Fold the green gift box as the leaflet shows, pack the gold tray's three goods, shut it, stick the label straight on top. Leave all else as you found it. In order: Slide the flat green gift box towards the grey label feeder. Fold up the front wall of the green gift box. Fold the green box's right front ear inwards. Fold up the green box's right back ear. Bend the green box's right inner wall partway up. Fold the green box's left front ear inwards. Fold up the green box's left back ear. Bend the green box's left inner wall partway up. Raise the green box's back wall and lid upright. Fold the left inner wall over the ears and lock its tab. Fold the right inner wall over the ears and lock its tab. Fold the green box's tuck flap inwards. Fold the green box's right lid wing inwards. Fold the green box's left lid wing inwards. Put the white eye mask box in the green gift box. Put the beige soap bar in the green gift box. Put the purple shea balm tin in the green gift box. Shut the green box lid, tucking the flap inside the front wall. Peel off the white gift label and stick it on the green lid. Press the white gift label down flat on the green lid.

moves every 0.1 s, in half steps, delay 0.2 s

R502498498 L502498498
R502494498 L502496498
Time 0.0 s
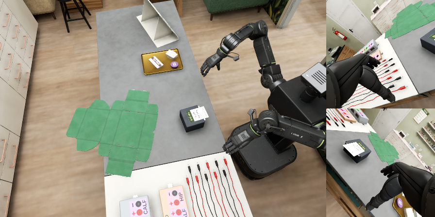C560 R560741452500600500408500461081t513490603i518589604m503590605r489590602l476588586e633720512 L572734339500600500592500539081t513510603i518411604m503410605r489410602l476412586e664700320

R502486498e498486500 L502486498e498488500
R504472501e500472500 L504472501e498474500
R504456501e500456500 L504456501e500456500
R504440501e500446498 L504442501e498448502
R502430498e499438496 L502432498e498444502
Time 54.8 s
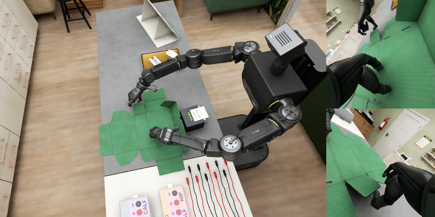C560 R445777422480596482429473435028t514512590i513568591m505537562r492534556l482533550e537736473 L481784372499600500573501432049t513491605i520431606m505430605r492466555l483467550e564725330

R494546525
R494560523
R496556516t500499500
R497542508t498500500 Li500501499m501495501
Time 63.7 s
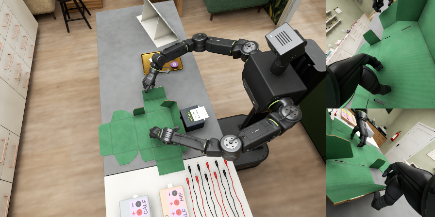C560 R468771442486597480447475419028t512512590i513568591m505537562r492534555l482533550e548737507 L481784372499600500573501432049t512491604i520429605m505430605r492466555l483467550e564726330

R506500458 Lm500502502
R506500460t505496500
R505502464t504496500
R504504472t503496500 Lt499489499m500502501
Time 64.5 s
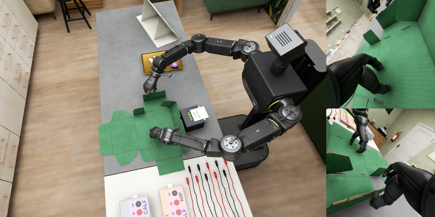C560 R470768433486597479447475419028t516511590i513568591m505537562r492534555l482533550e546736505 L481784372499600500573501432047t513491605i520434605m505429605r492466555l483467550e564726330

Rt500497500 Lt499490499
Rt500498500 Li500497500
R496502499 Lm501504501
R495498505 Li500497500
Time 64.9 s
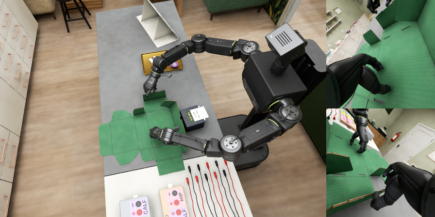C560 R470768432486597479447475419029t514510591i513568591m505537562r492534555l482533550e546736505 L481784372499600500573501432047t513491604i519433605m505429605r492466555l483467550e564726330

R493498517500498500500 Li500497501
R494510540500484500500
R496526564500470498500t499501500 Lt499489500i500497500m500504501
R496538582500460498500t499502499 Lt499491500
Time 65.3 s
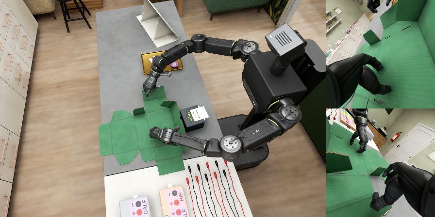C560 R470767434486597479448475418031t514509591i513568591m505537562r492534555l482533550e546736505 L481784372499600500573501432047t513491604i520432605m506430605r492466555l483467550e564726330

R497546587500456498500t499503500 Li500496500
R498558566500466500500t499503500i500496500 Lt499493500
R498570542t500502500i500499501
R498580524t500503500i500497500 Lt500494500i501499500
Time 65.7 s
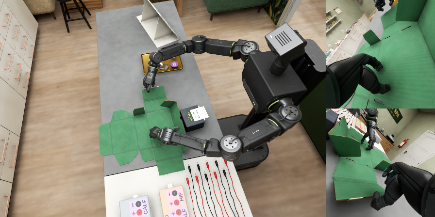C560 R470773447492597477465476409028t513511591i513567591m505537562r492534555l482533550e547739505 L481784372499600500573501432047t512489604i520429605m505430605r492466555l483467550e564726330

R498580516t500501500i500501500
R497560510
R498536502t500501500i500499500 Lt500495500
R503514482t500503499i500496499 Li501500500
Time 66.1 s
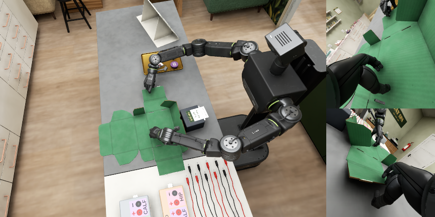C560 R470785451493597476471475408025t513514591i513565591m505537562r492534555l482533550e547743503 L481784372499600500573501432047t512489604i520429605m506430605r492466555l483467550e564725330

R509504467t501504499i501494499m500500498r500500498l500500498e502500502
R515488466t501505499i501494499m500500497e504492513 Lt500496501i500501500
R518472474t501505499i501495499r500500497
R517460482t500505499i500495499m500500498l500501498
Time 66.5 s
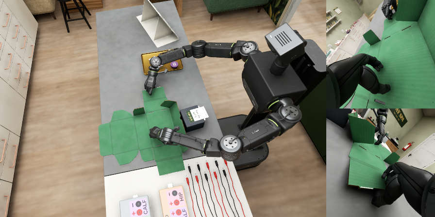C560 R470787449493597477471476408020t513517590i514561590m505537561r492534555l482533549e547745502 L480784372499600500573501432047t512489604i521429605m506431605r492466555l483467550e564725330

R515458482500498498500t500505499i500495499m500500498r500500498 Lt500497500
R511462483504484499500t501506499i501495499m500500498r500501498
R509468481509470497500t501506499i501494499m500500498l501500499 Lm500502501
R509476483512458498500t501507499i501494499 Lt501498500
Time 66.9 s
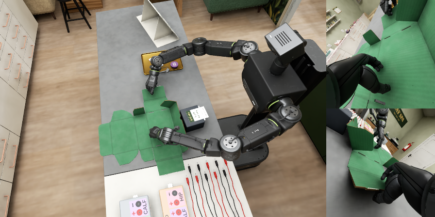C560 R473781446493597477471476407010t514523589i515555589m505537558r492534552l482534547e548743505 L480784372499600499573500432046t512489605i520430605m505431605r492466555l483467550e564725330

R509476481515454496500t501507498i501494499m500500499r500500499l500500499
R510474477512464498500t501507498i501494499m500500499r500500499l500500499 Li499501500
R510470473t502508497i501494499m500500499r500500498 Lt501498500
R508476477t500496502i498507504m500500507r500499506l500499505 Lt501498500
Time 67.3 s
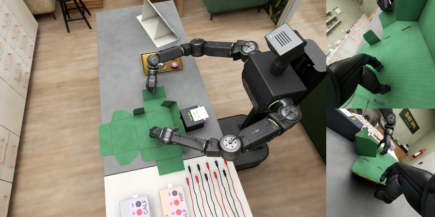C560 R475777444498598482491482402001t514529589i516548588m505537557r492535550l482534546e544740500 L480784372499600500573500432047t512490604i520430605m505431605r492466555l483467550e564725330

Rt501495502m500499508r500499507 Lm500501501
Rt501495502 Lt501499501
Rm500500501 Lm500500501
hold
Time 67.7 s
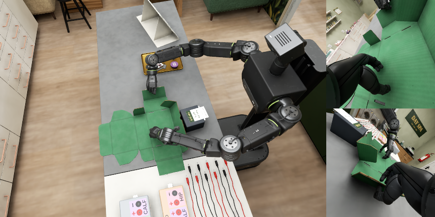C560 R476773441500599485497485401007t514525591i515552591m505536563r492534555l482533550e542737497 L480784372499600500573501432047t512490604i520430605m505431605r492466555l483467550e564726330

Rr500500499
Rt500501499m500500499
Lm500500501
Rt500502499 Lt502500500
R499502496 Lt502501500
Rt500503499 Li500502500m500499501
Rt501503499 Lt502501501
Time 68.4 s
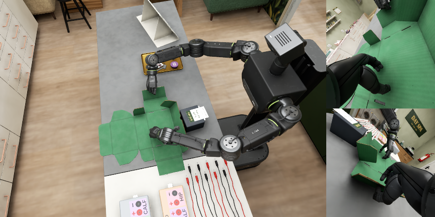C560 R476773441500599484497484401009t514524591i515554592m505537562r492534556l482533550e542737497 L480784372499600500573500432047t512490604i520430605m505431605r492466555l483467550e564725330

hold
hold
R503492492t500501499i500498499 Lt503502501
R506482487t500504498i501495498m500500498r500500499l501500498
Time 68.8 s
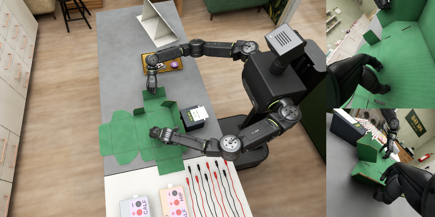C560 R476774441500599484497484401008t515525591i515554592m505537562r492534555l482533550e542737496 L480784372499600500573500432047t512490604i520430605m505431605r492466555l483467550e564726330

R509474483t500508496i501492496m500500497r500500497
R509472483t501512495i502490495l501500498 Lm500498502
R506478487m500500497r500500498l501500498 Lt503503501
Rt502511496i501495499r500500498l501500498
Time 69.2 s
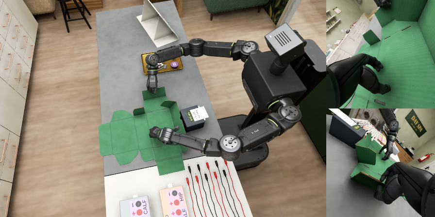C560 R477771439500599485497485401002t514527589i516548589m505537560r492534554l482533549e542737497 L480784372499600499573500432047t512490605i520430605m505431605r492466555l483467550e564725330

Rt502511495i500497500m500500497r500500498l500500498 Lm500497501
Rt503509496i500499501r500500498l500500498
Rt503510495i500498500r500500498l500500498
R501498496t503511495m500500497r500500498 Lt503504500m500497501
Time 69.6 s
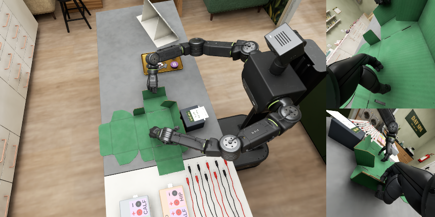C560 R477769439500599485497485401000t513529590i517542587m505539560r492534551l483533546e542736497 L480784372499600499573500432046t512490605i520431605m505431605r492466555l483467550e564725330

R502486488502500500500i501497499r500500498l500501498e496480501 Lm500496501
R503472478508500499500r500501498e494464497 Li500500501
R507460469514500500500t503511494i500497498m500500498e487452490
R508454461518500499500l500501499e485448480 Lt504505500
R509454455522500499500r499501499e482442471
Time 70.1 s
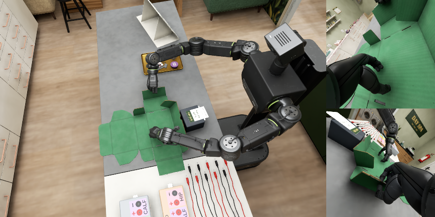C560 R478767438500599486497486401000t513529590i518541588m505540558r492534548l482534544e542734497 L480784372499600499573500432046t512490604i520431605m505431605r492466555l483467550e564725330

R510456449527500498500m500499499e482436461
R511458443529502498500e483434453 Le500516502
R511462441529502498500t503514494i501494497m500499499r500501499e486436447 Li499500500m500496501
R511466441524502500500e486440445 Lt503506501
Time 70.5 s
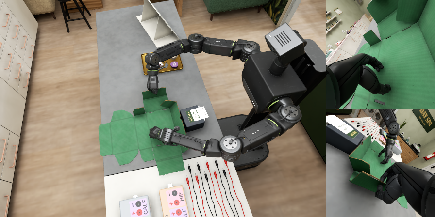C560 R479760432500600497498497400000t513529590i517542588m505541556r491535547l482535543e539725493 L480784372499600500573501432047t513490604i520431606m505431605r492466555l483467550e565726330

R511472443518500501500i502492495m500499499e488450448 Li499499500
R508480459512500500500m500499499e492464460
R504486476i502490493m500499499e497480477
Rt504512492m500499499e500490490 Lt503507500
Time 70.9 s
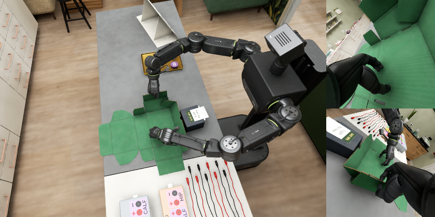C560 R481755423501599511497511401000t513532591i517543590m505540555r491536547l482535543e537715485 L480784372499600500573501432047t513490604i520431606m505431605r492466555l483467550e564726330

R499494496
Li500499499m500496501
Rm500499499 Lt503507500
Lt503508501m500495501
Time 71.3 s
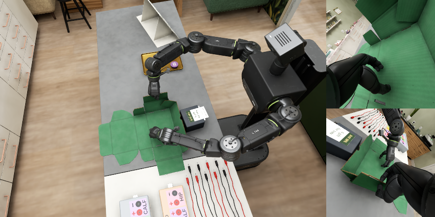C560 R482754421501599514497514401000t512531591i516543591m505539554r491536547l482535543e537713483 L480784372499600500573501432047t513490604i520431605m505431605r492466555l483467550e564725330

hold
R498500498t503509495i502492495 Li500499501
R498500500t501503498i501497498
R498498502t500499500i500501500e502492500
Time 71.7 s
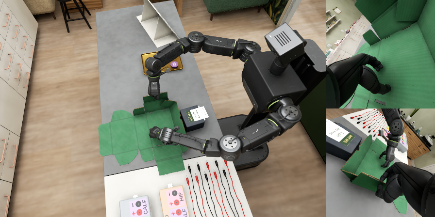C560 R482754421501599514497514401000t512531591i516543591m505538553r491536547l482535543e537713483 L480784372499600499573500432047t513490605i520430605m505430605r492466555l483467550e564725330

R497494504t500499500e500486498 Lt503509500
R499490504t500498500i499502500e502482500 Lm500496502
R497468510t500497500i499503500e506472501 Lt503510500
R496448514t501494499i499507500m500500502r500499501l500500501e506460499
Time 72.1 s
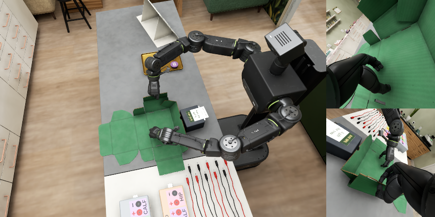C560 R481753421501599514497514401000t512530592i516544591m505538553r491536547l482535543e537712483 L480784372500600499573500432047t513489605i520430605m505430605r492466555l483467550e564725330

R496450512t501489498i498512500l501498502e508462499
R497468506t501492499i498511500m500499506r500499505l500498504 Lt503510500
Rt501496500i499507501m500499506r500499504l500499503
Rm500499506 Lt503511500
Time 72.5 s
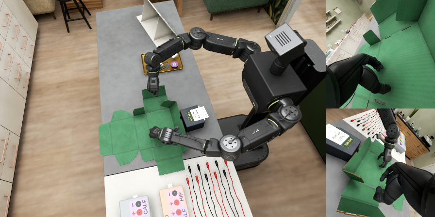C560 R481746423501599514497514401012t513521590i515554591m505538555r492535548l482534544e538707483 L480784372499600500573500432047t513490605i520431605m505430605r492466555l483467550e564725330

Rr500500504l500500501
Rr500500504l500500501
Ri500501500m500500501r500500501l501500501
Rt500498503i500504504m500500504l501500501 Lt503512500
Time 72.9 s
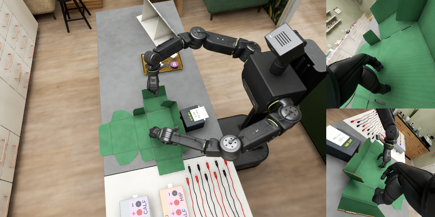C560 R481745423501599514497514401015t514520591i514558592m505536562r492534553l482533547e538705483 L480784372499600500573500432047t513490605i520431605m505431605r492466555l483467550e564725330

Rt500491510i501513511m499504519r500500499l500500501
Rt500479513i502523513m499524537r500500501l500500501
Rt501475509i505524507m500544537l500500502 Li500498500m500495501
Rt500480503i505514502m501547522r500500502
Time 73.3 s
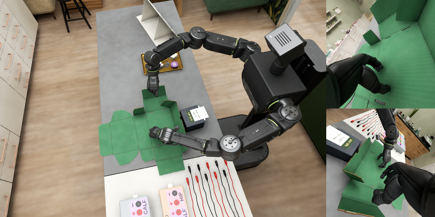C560 R481745423501599514497514401026t514514598i514568601m505537575r492534554l482533548e538705483 L480784372499600500573500432047t513490605i520431605m505431605r492466555l483467550e564725330

Rt499490499i504507499m501529505 Lt504512499
Rt498496499m501514500 Lt504513499
hold
Rm500503500
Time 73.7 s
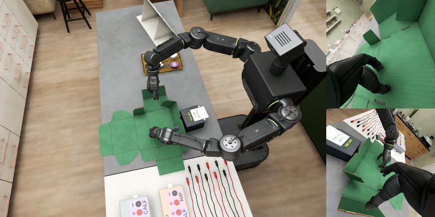C560 R481745423501599514497514401081t514491604i520588605m505585605r492534555l482533550e538705483 L480784372499600500573500432047t513490604i520431605m505430605r492466555l483467550e564725330

R499504494498502500500t500503501i500497501m500497500 L507524495t504515499i499496500m499492501
R493518467490516502500t500509501i500492501m500491500 L507492497i499495500
R489534438481532503500t500511501i500488501m500488500 L507454497t503514499
R488550421477540505500t500512500i500489500m500489500 L507418497t499499501m500493502
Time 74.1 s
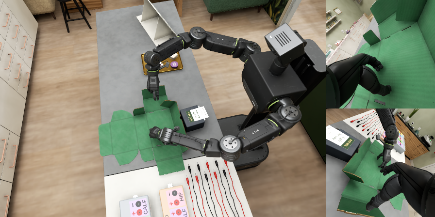C560 R481745423501599513496513401081t512491604i520587605m505587605r492534556l482533550e538705483 L481784372499600500573501432054t514496604i520430605m505429605r492466555l483467550e564726330

R491554426479540505500t500510500i500490500m500489500 L513390496500496500500t497491501i501501500m501500500e511434479
R498556443485530504500t500502500i500499500m500498500 L543394486500482500500t497489501i501502500m501505499
R500558458491520503500t501511500i500495500m500494499r500500498l500500499 L573412473500464500500
R501562470496514501500t500503500i500497500m500497500r500499500l501500500 L603434459500448498500
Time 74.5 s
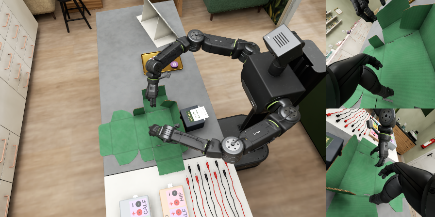C560 R478753411501600503477503403054t512506605i520573606m505573605r492534556l482533550e537709483 L481773371500600500574500432061t514498604i520427605m505423606r492466555l483467550e566720327

R500564476498510502500t500506500i500498500m500496500r500500499e493526481 L623448452500440498500m500502500
R499562480498508502500t500498500i500499500m500500501r500500501l500500501 L635456450502436498500m500501500
R501562482500508502500m500501500 L632460453502438500500
R501562482500508502500m500501500 L598472466502454500500
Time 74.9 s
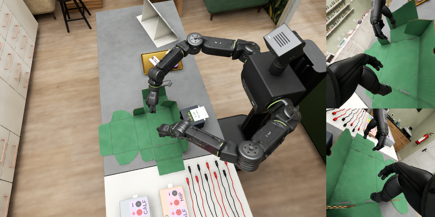C560 R478763406500600500469500405046t513511605i520570606m505569605r492534555l483533550e536713481 L496762365500600499589500454053t513493605i520428605m505428605r492466555l483467550e576705315

R501564482500508500500 L558484480
R499566482 L523494493500488498500
R498564484500506500500
R500560486500506500500
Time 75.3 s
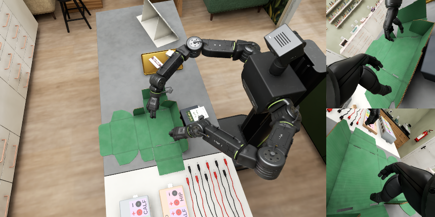C560 R478773403500600500465500406048t513509605i520570606m505570605r492534556l482533550e536717478 L511758359499600500597501476053t513493605i520428605m505428605r492466555l483467550e590697306

R502554488500506502500e497522477
R501544492e499520482
R503538496 L502500500e497496504
R502534498
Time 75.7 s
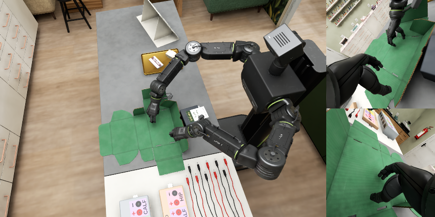C560 R477782401500600500462500407048t513509605i520570606m505570605r492534556l482533550e535722475 L511758359500600500597500478053t513493605i520428605m505428605r492466555l483467550e590696306

R502530500
R502532502t500501500
R502532502500500498500
hold
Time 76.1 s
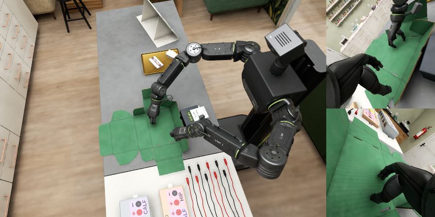C560 R477784400499600500461499408048t512508605i520569605m505569605r492534556l482533550e535724473 L512757359500600500597500478053t513493605i520428605m505428605r492466555l483467550e590695306

Ri501501500
Rt501503500i501502500
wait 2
Rm500502501
Rt501504501 L496500499
Ri501503500 L494502499
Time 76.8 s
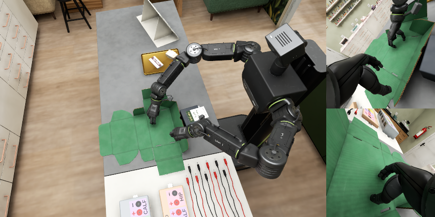C560 R477785400500600500461499408049t512507604i520569605m505569605r492534556l482533550e535724473 L512758359500600500597500478053t513493605i520428605m505428605r492466555l483467550e590696306

Rt501505501
hold
hold
Rm500502502 L539518508500484500500t500502500i500498500m500497500
Rt501505501i500503501 L580538516500468498500t500508500i500492500m500492500
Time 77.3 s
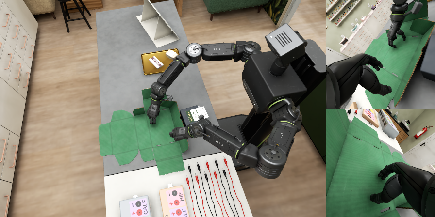C560 R477785400500600500461500408049t512508604i520569605m505569605r492534556l482533550e535724473 L511758359500600500597500478053t513493605i520428605m505428605r492466555l483467550e589696306

L616552522500454498500t500513500i500487500m500487500
Rt501506500m500503502 L626556523500448500500t500512499i500489500m500488500e514510488
L618558522500450500500i500494500e501514496
Rt501504500i500499500m500499500 L600558519500456500500i500498500
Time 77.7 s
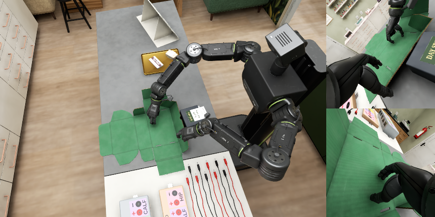C560 R477784400500600500461500408049t512508605i520569606m505569605r492534556l482533550e535724473 L524763361500600500600500494074t513503605i520417606m506418606r492466555l483467550e592696304

Rt501509499i500496499m500496499r500500498l500500498 L569556514500470500500
Rt501511499i500494499m500495499l501500498 L539552508t500501500
Rt501510500i500496500m500496500r500500497 L517548505
Rt501508500i500497500m500499500l501500498 L506546503
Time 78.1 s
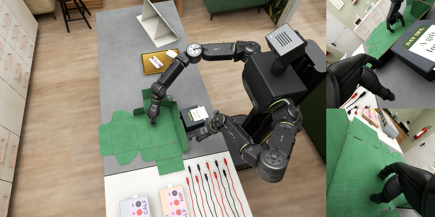C560 R477785400500600500461500408049t512507604i520569605m505568605r492534555l482533549e535724473 L539772364499600500599501516081t513508604i520413605m506413605r492466555l483467550e592699303

Rt501507500i500498500m500501500r500500498 L498540498
Rt501505500m500502500r500500498l500500498 L489530492
Ri500499501m500502501r500501499l500501499 L478508483
Rt501504501 L468488473
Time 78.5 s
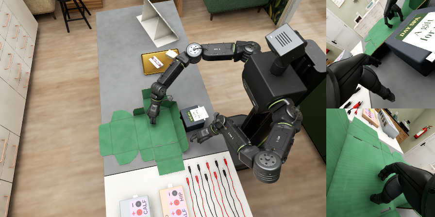C560 R477785400500600500461500408048t512507604i520569605m505566604r492534552l483533547e535724473 L540779364500600500598500518081t513508604i520413605m506413605r492466555l483467550e589704304

Rt501503501r500501501l500500501 L459472465
Rm500503501 L453466463e524496485
Rr500500502l500499502 L447468464e518498489
L442474467
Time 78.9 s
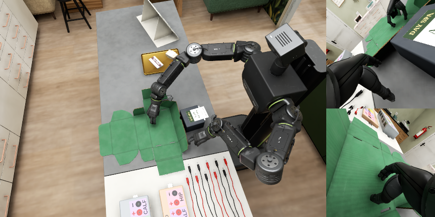C560 R477785400500600500461500408048t512507604i520569605m505566605r492535552l482534547e535724473 L536777360500600500598500518081t513508604i520413605m506413605r492466555l483467550e591704303

Rt501502500 L436480480
L432484492
Rr500500501 L433486512
L437488527m500498499
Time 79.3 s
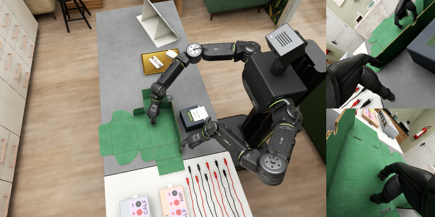C560 R477785400500600500461500408048t512507604i520569605m505567605r492534553l482533548e535724473 L527773355500600500598500518081t513508604i520413605m505414606r492466555l483467550e593703302

L445490542
Rl500500501 L453492554e448488549
Ri500501500 L468496564i502496499
L480500566t500498500i501499499m500503500
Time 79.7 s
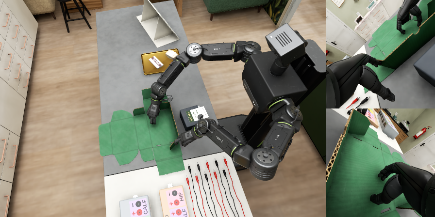C560 R477785400500600499461499408048t512507604i520568605m505567605r492534554l482533549e535724473 L518771359500600500598500518081t513508604i519416606m505413605r492466555l483467550e586702306

L488502551t500493502i501501500m500504501
L492502529t500486503i501506502m500507501r500500498l500500498
L492502513t501475501i500511502m500512500
L491502505t501475500i500512502m500511500r500500497l500500498
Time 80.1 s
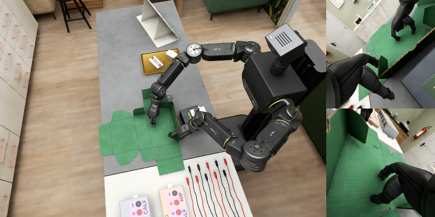C560 R477785400500600499461499408048t512507604i520569605m505567605r492534554l482533549e535724473 L514771368500600500598500518077t513504605i519415605m505416605r492466555l483467550e579701313

L491502503t501471496i500515501m500513499l500500498
L490502500t501479496i500511501m500509500r500500498
L490502500t499517498i501502497m500499500r500500502l500500501
L490502500t499522499i501500497m500500501r500500502
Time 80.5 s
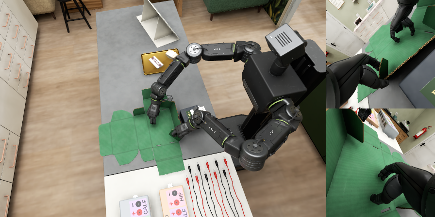C560 R477785400500600500461499408048t512507604i520569605m505567605r492534554l482533549e535724473 L513771369500600500598500518032t513474605i519429608m505430605r492466552l482467547e578701315

L490502502t499529498i501495496m500495500
L490502502t500507500i501498498m500500499r499500502l500500502
L490502502t500501500i501497498m500498499
L492502501t500497501i501501500m500502500
